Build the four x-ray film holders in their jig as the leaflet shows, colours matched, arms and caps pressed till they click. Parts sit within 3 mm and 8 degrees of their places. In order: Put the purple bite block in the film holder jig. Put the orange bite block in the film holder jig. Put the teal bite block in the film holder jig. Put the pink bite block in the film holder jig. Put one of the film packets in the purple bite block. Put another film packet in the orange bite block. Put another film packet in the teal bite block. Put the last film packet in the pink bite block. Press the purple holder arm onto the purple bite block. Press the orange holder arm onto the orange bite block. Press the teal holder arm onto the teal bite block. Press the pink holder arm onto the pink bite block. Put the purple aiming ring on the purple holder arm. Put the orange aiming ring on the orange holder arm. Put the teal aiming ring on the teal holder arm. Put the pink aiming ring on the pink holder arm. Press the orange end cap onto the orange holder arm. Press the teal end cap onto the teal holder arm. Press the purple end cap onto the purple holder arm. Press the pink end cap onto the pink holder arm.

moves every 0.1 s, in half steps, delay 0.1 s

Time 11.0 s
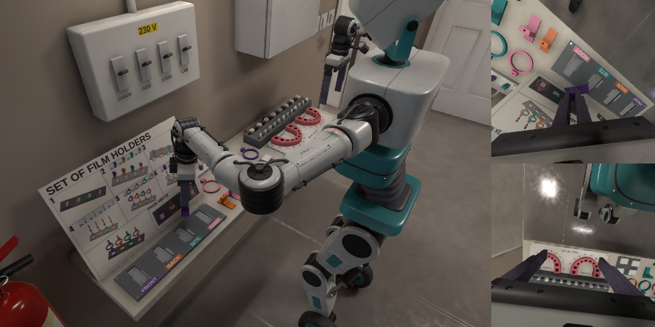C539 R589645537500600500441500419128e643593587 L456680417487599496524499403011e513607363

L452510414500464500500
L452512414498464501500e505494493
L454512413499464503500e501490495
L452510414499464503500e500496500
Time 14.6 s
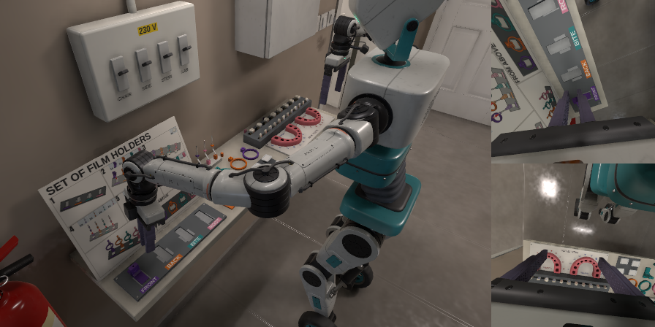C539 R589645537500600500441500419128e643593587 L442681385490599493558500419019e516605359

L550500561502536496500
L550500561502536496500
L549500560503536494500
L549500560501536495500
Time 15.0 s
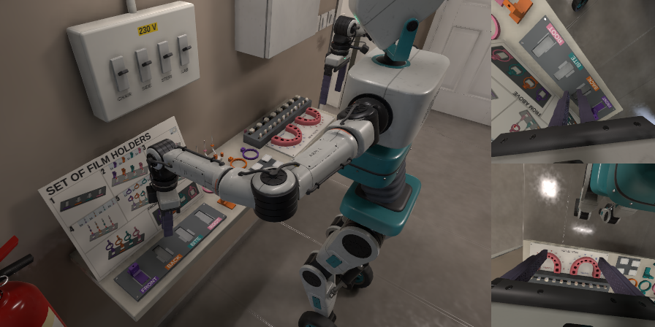C539 R589645537500600500441500419128e643593587 L453681398491600497534500406031e519605357

L549502560501536495500
L549502560501536495500
L549500560501536495500
L550500559501536497500
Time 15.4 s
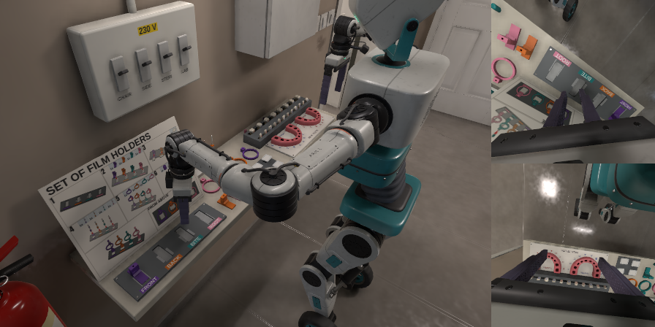C539 R589645537500600500441500419128e643593587 L463681411494600499507499400031e518605358

L550502559501536497500
L549504560500536496500
L549506560499536494500e481502518
L550508559500536496500
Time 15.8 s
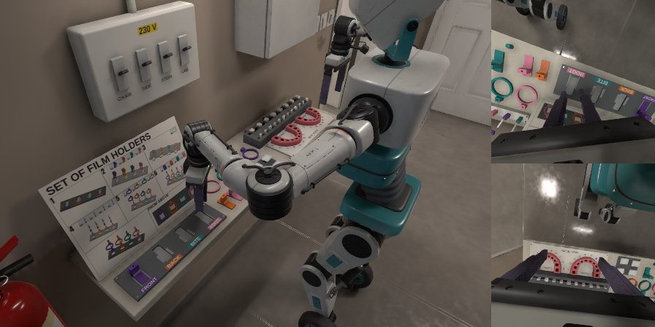C539 R589645537500600500441500419128e643593587 L474682424497600500479499402031e515606361

L549506560500536496500
L549508557500536496500
L546508554500534496500
L536514542500526496500
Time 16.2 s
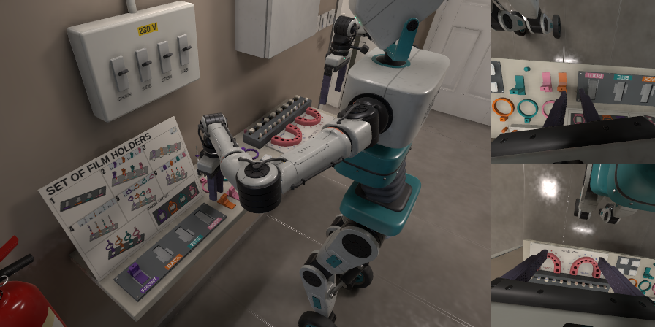C539 R589645537500600500441500419128e643593587 L485683437499600500453500412031e511608367

L520520523499514498500
L509520508500506500500
L502510503
hold
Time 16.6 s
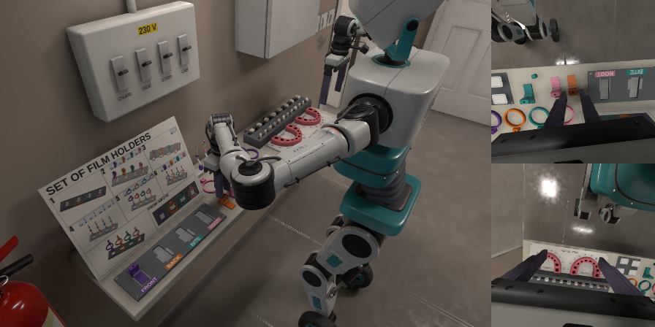C539 R589645537500600500441500419128e643593587 L487687440500600500447500415031e509610369

L500500500
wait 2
L500508500
L500516500
L500522500
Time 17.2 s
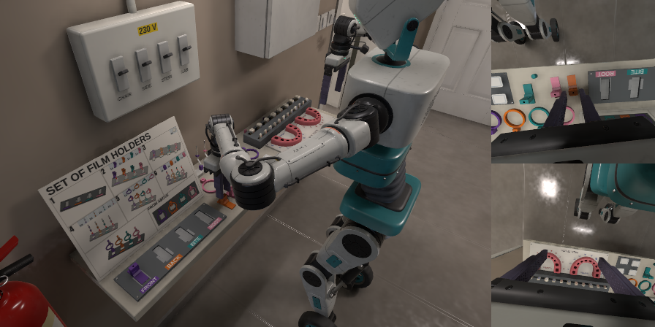C539 R589645537500600500441500419128e643593587 L487688440500600500448500415031e509610369

L500524500
L500522500
L500518500
L500510500
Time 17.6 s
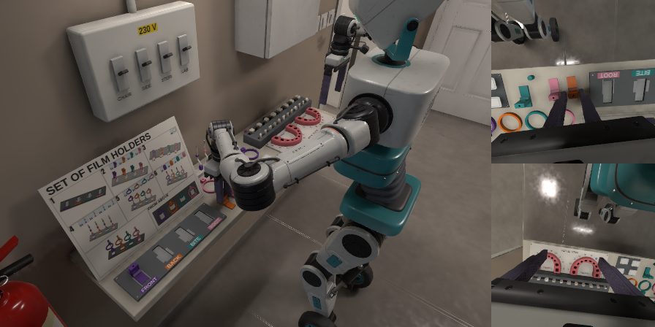C539 R589645537500600500441500419128e643593587 L487693440500600500448500415031e509612370

hold
hold
L500500500500500500468
hold
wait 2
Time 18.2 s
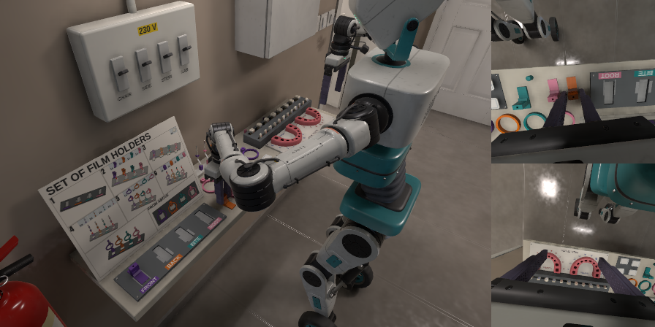C539 R589645537500600500441500419128e643593587 L487694440500600500448500415028e509612370

hold
hold
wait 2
L498486497
L491470489
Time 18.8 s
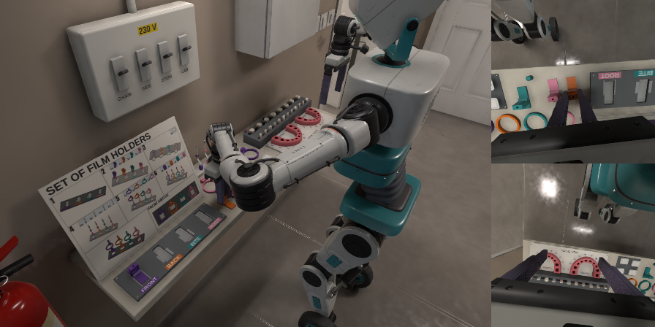C539 R589645537500600500441500419128e643593587 L487693440500600500448500415023e509611369

L472460468500502500500
L452458445
L438470425500504500500
L431484417500504500500
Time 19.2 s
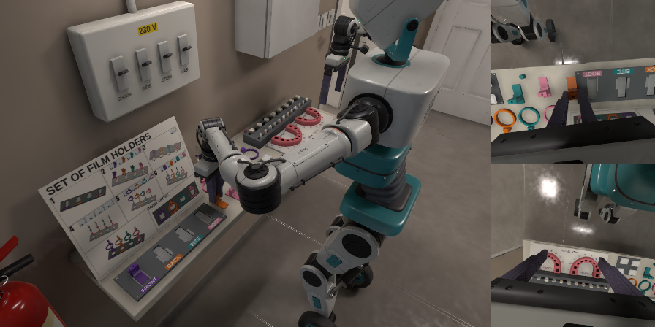C539 R589645537500600500441500419128e643593587 L478684429500600500446500416023e513608363

L428494417
L428500417498504501500
L428504417
L427506415498504501500
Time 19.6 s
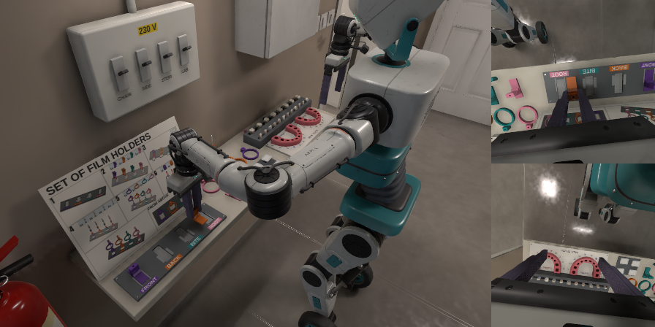C539 R589645537500600500441500419128e643593587 L462684411501600500444500417023e516606360

L427510415
L429512418499502503500
L437514428499504503500e488500511
L450516441
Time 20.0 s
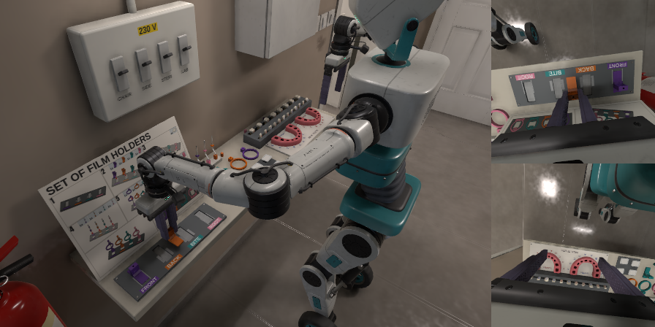C539 R589645537500600500441500419128e643593587 L448687393501600500442501419023e515607361

L469518467
L491522489
hold
L499504503
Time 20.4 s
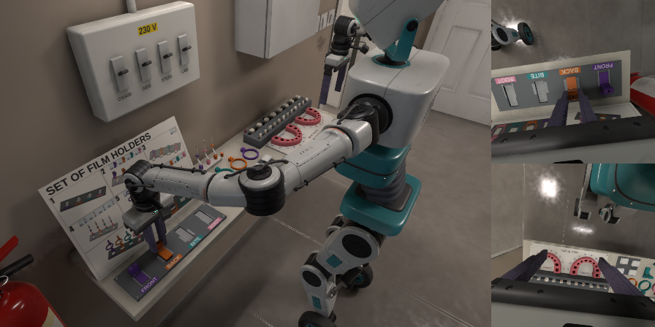C539 R589645537500600500441500419128e643593587 L444690388500600500441500419023e513608363

L500500500
hold
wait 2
L500504500
L498508501
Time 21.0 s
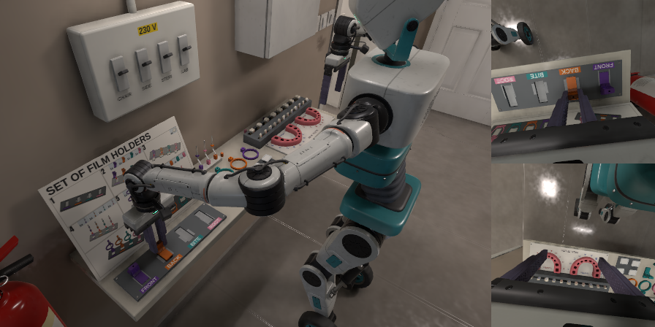C539 R589645537500600500441500419128e643593587 L444690388500600500441500419023e513608363

L499510503
L500510500
L500508500
hold
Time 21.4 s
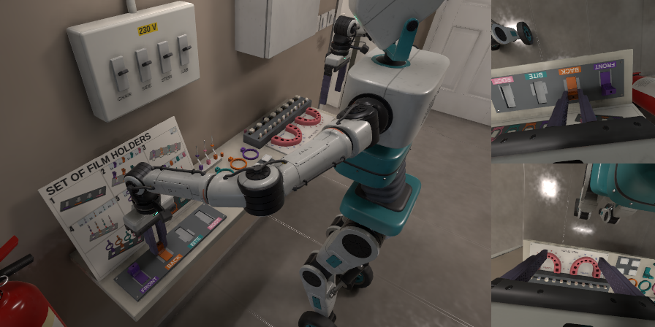C539 R589645537500600500441500419128e643593587 L444692389500600500441500419023e513608364

hold
L500500500500500500510
L500500500500500500509
hold
hold
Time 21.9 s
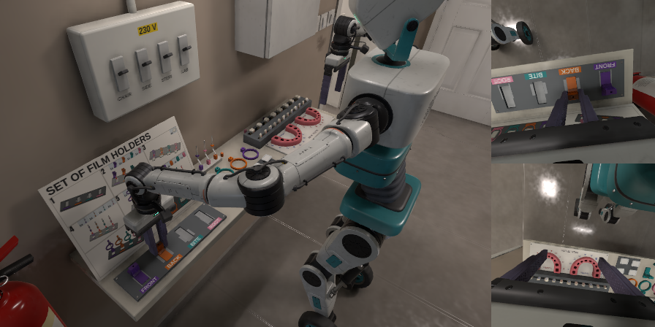C539 R589645537500600500441500419128e643593587 L444692389500600500441499419033e513608364

L500494500
L500482500
L502462503
L509444511
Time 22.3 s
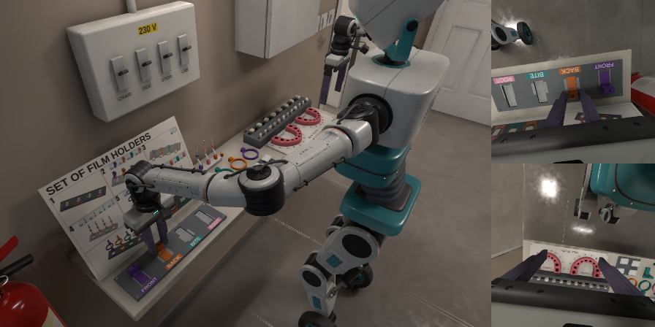C539 R589645537500600500441500419128e643593587 L444688389500600500441499419032e513607363

L524448533
L544472560
L556490576
L563498581
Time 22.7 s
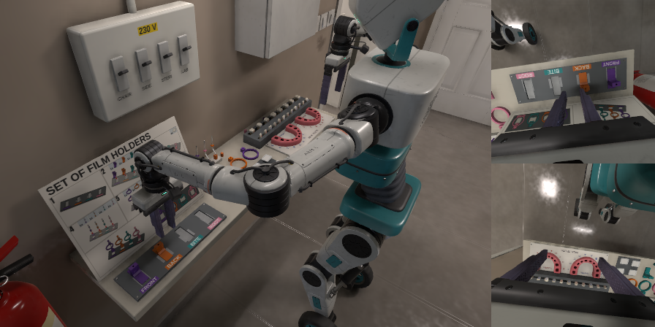C539 R589645537500600500441500419128e643593587 L452681400499600499441499419032e516606360

L563500581
L562500582
L563502584
L563502584501498497500
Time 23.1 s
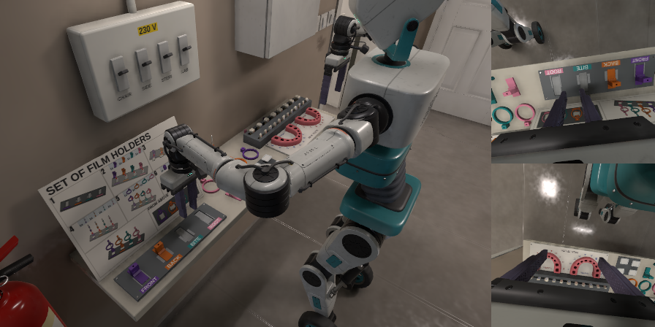C539 R589645537500600500441500419128e643593587 L466681418499600499441499419032e514606362

L560500583e479500524
L560500583502500499500
L562500582
L563502581
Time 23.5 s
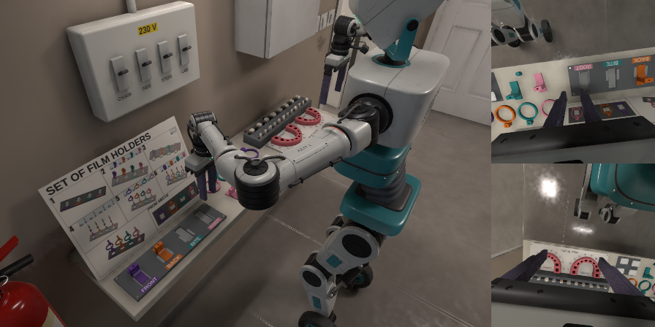C539 R589645537500600500441500419128e643593587 L479681437499600499442499418032e509607368

L560500583
L560500583
L562500582
L562500582502498499500e471510570
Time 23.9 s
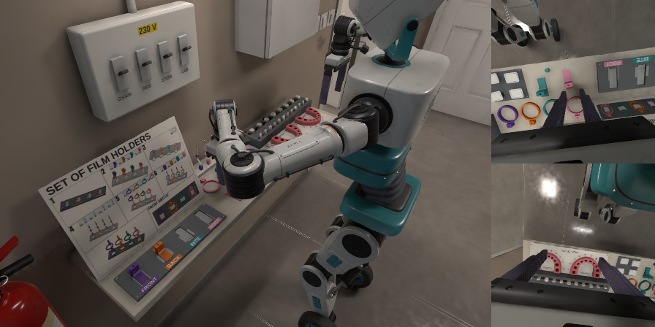C539 R589645537500600500441500419128e643593587 L492681455499600499442499418032e503611381

L557506578
L551514568
L537524548
L515530521
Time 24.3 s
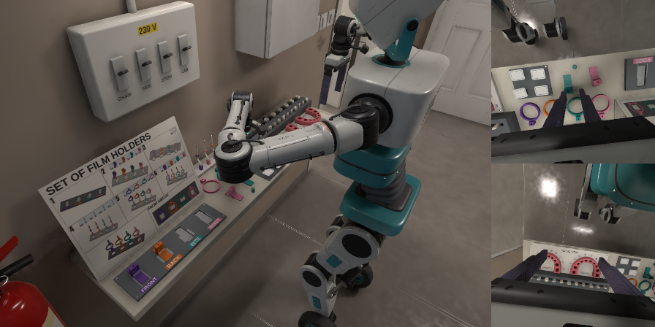C539 R589645537500600500441500419128e643593587 L503684469500600500443499418032e498614395

L502524503
hold
L500502500
hold
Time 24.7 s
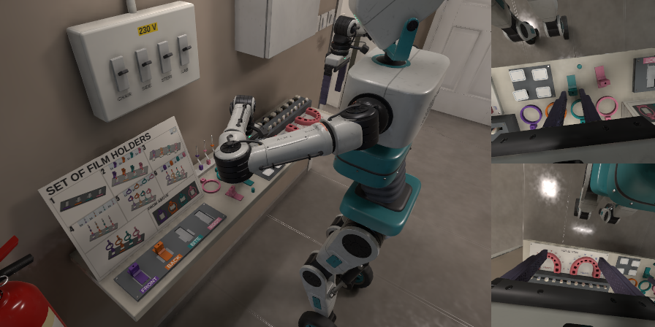C539 R589645537500600500441500419128e643593587 L504687470500600500443500418032e498616395

hold
L500506500
L500514500
L500522500
L500524500
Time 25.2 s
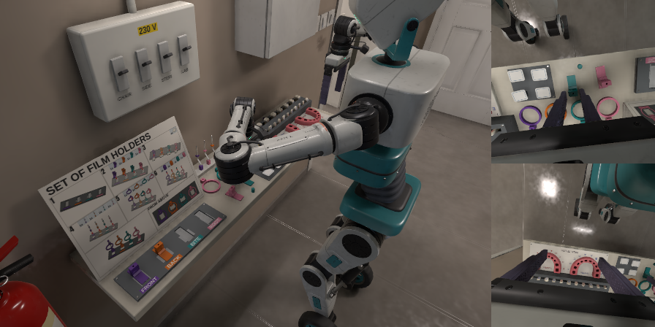C539 R589645537500600500441500419128e643593587 L504690470500600500443500418032e499617395

L500522500
L500518500
L500510500
hold
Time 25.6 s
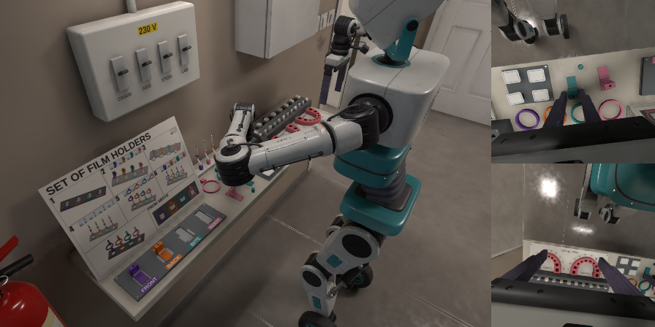C539 R589645537500600500441500419128e643593587 L504693470500600500443500418032e499618395

hold
L500500500500500500468
hold
hold
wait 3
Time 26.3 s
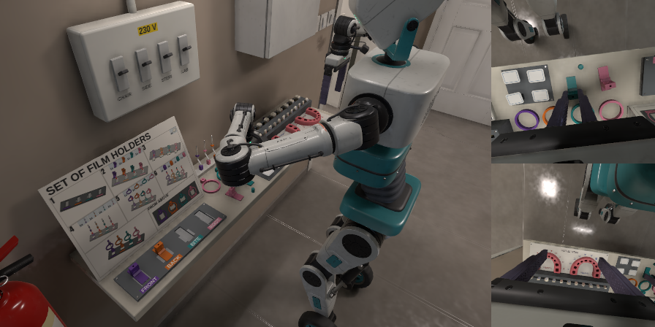C539 R589645537500600500441500419128e643593587 L504693470500600500443500418023e499618395

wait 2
L499486498
L497470495
L483452480
L471440462
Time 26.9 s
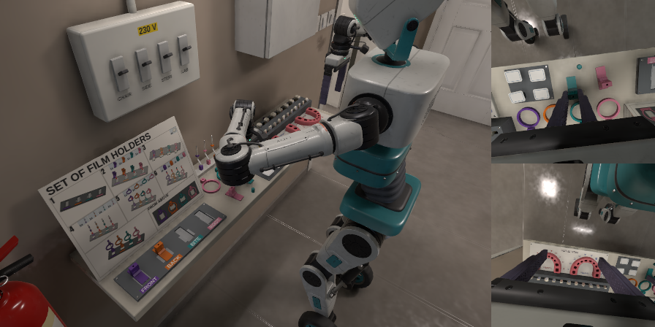C539 R589645537500600500441500419128e643593587 L502687468500600500443500418023e499616393

L460444442
L448456431500502500500e518464436
L441476423
L438490418
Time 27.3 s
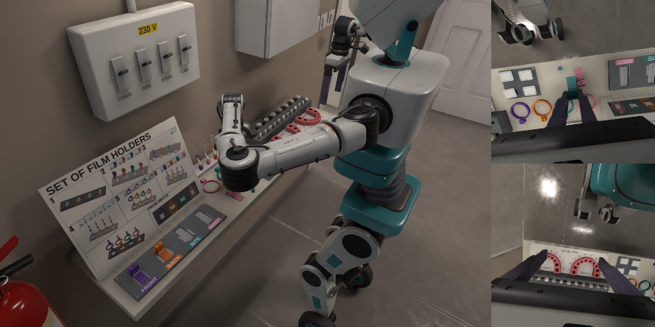C539 R589645537500600500441500419128e643594587 L491678454500600501442501419023e503609379

L439498415
L440502417
L438506418498502501500
L438510418
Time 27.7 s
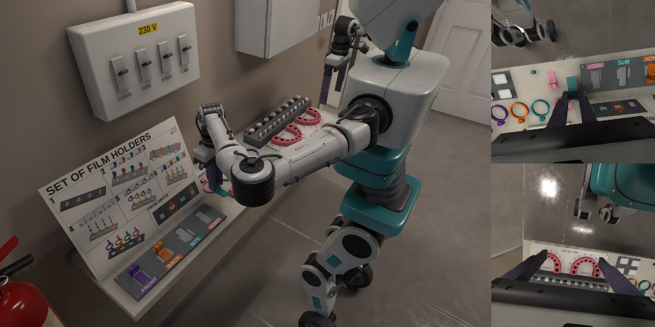C539 R589645537500600500441500419128e643593587 L478678435500600501441501419023e510607367

L439516420
L439520420
L439524420
L441528423
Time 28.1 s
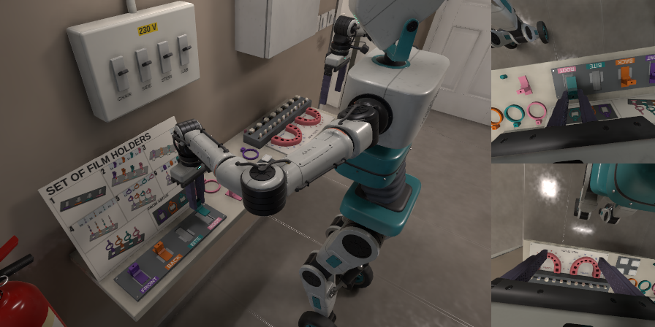C539 R589645537500600500441500419128e643593587 L465682417500600501441501419023e515606361

L451530436498502501500
L463530452
L479526473
L493520492
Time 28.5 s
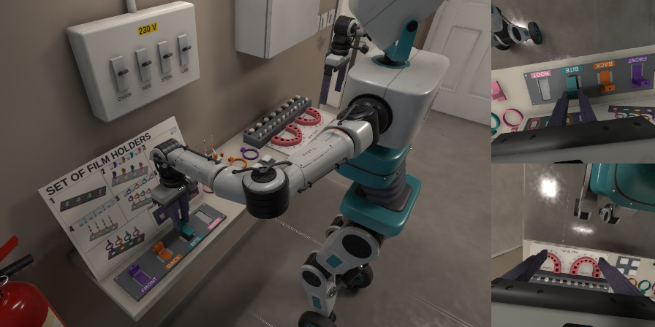C539 R589645537500600500441500419128e643593587 L457688407500600500441500420023e515607361

L500510500
hold
L500500500
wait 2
L500504500
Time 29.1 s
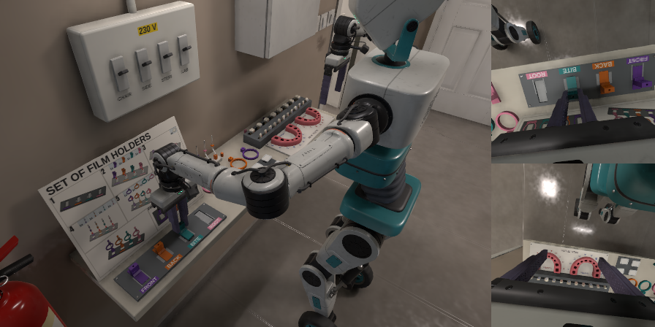C539 R589645537500600500441500419128e643593587 L457690406500600500440500420023e515608361

L500508500
L500510500
L500510500
L500508500
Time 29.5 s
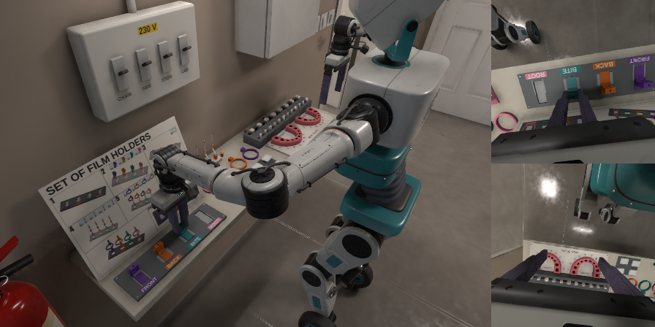C539 R589645537500600500441500419128e643593587 L457692406500600500440500420023e515608362

hold
hold
L500502500502500499510
L500502500500500500509
hold
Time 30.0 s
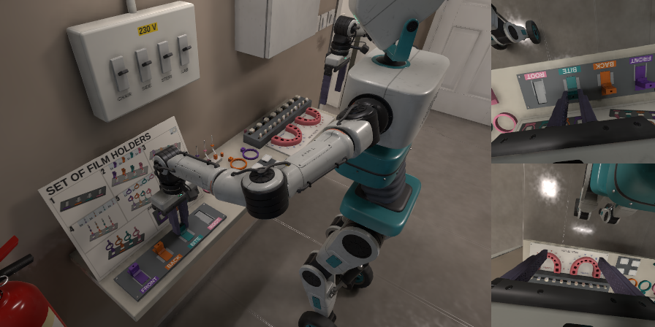C539 R589645537500600500441500419128e643593587 L457692406500600501441501420023e515608362

hold
hold
L500500500
L500492500
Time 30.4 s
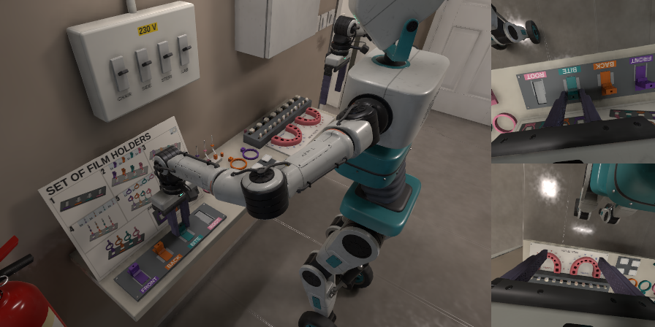C539 R589645537500600500441500419128e643593587 L457693406500600500440500420032e515608362

L500480500
L502462503
L508442509500498500500
L523446528500496500500
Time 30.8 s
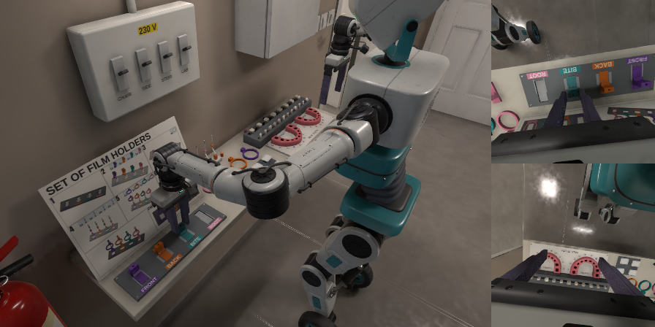C539 R589645537500600500441500419128e643593587 L457686407500600500441500419032e515607360

L546472554499494498500e497492502
L563496572499494498500e492494507
L567504579502494499500
L569506578502494499500
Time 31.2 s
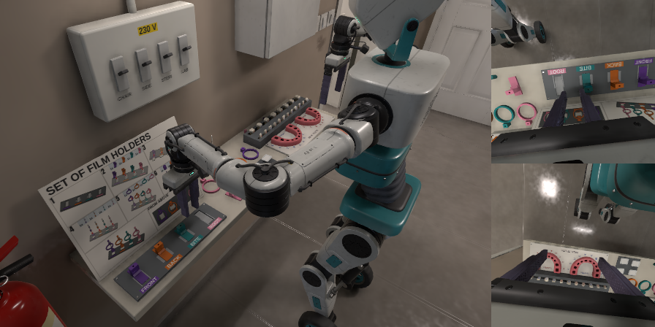C539 R589645537500600500441500419128e643593587 L468681419499600500444499417032e514606362

L568508576
L566508577499496498500
L566506577501494497500
L564506574502494499500
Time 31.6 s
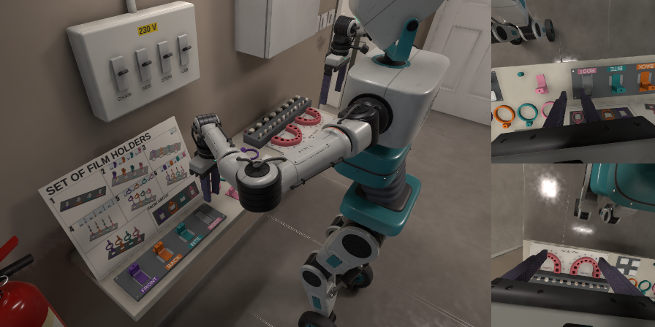C539 R589645537500600500441500419128e643593587 L482683436500600499447499415032e509608368

L562508570502494499500
L547512553
L524520530
L510520510
